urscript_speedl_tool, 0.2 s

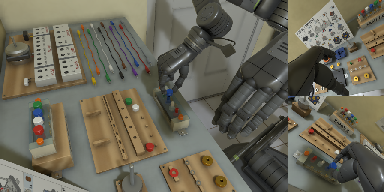R 84 441 513, -5 100 -2, -93 -6 -35, 8, tips 15 30 124, 15 61 125, 7 45 63, -10 43 56, -22 42 51. L 178 277 276, 0 100 0, 86 0 51, 96, tips 15 12 123, 21 -106 124, 4 -106 125, -13 -107 122, -28 -104 102. Camera 517, 1 67 74, 100 -2 0

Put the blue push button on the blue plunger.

speedl(in_tool([0.002, 0.004, 0.007, 0.00, 0.00, 0.00]), a=5) # right
rq_move(255) # right
set_thumb([0.000, 0.000, 0.000]) # right
set_index([0.000, 0.000, 0.000]) # right
set_middle([0.000, 0.000, 0.000]) # right
set_ring([0.000, 0.000, 0.000]) # right
set_little([0.000, 0.000, 0.000]) # right
speedl(in_tool([0.000, 0.000, 0.000, 0.00, 0.00, 0.00]), a=5) # left
rq_move(0) # left
set_thumb([0.000, 0.000, 0.000]) # left
set_index([0.000, 0.000, 0.000]) # left
set_middle([0.000, 0.000, 0.000]) # left
set_ring([0.000, 0.000, 0.000]) # left
set_little([0.000, 0.000, 0.000]) # left
